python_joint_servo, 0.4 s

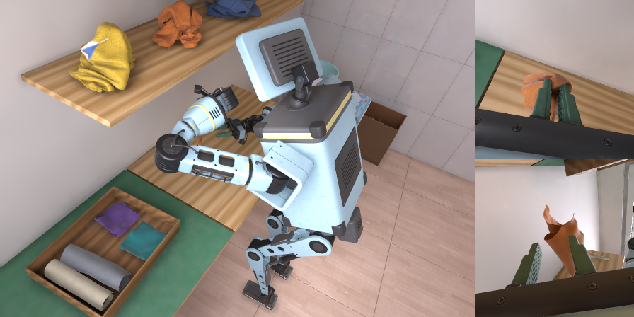R joints 58 47 -64 124 -36 -11 -97, 464 -35 174, 57 82 1, -82 57 0, 41. L joints 128 35 -82 130 55 -93 99, 504 92 351, 76 -9 -64, 3 -98 17, 11. Torso joints 399. Base. Camera -134 970 1149, 31 -65 -69, -85 -51 10
right.servo_j([1.006, 0.826, -1.121, 2.156, -0.633, -0.199, -1.694])
right.gripper.move(0.041)
left.servo_j([2.231, 0.607, -1.425, 2.265, 0.966, -1.626, 1.723])
left.gripper.move(0.011)
torso.move(0.399)
base.move(0.000, 0.000, 0.000)

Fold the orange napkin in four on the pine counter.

right.servo_j([0.960, 0.794, -1.054, 2.098, -0.668, -0.066, -1.678])
left.gripper.move(0.006)
